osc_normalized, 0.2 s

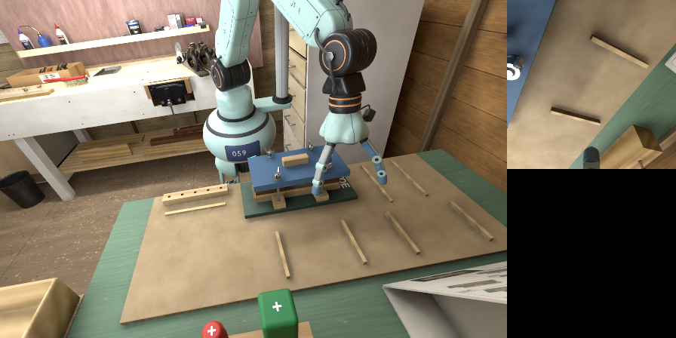R 520 203 159, 17 0 -99, 98 -2 17, 142, tips 0 -82 146, 71 41 146, -71 41 147. Base. Camera 918 -15 522, -79 4 -61, 14 98 -11

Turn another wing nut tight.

[0.066, 0.012, 0.000, 0.000, 0.000, 0.000, -1.00, 0.000, 0.000, 0.000, 0.000, 0.000, 0.000, 0.000, 0.000, 0.000, 0.000, 0.000, 0.000]
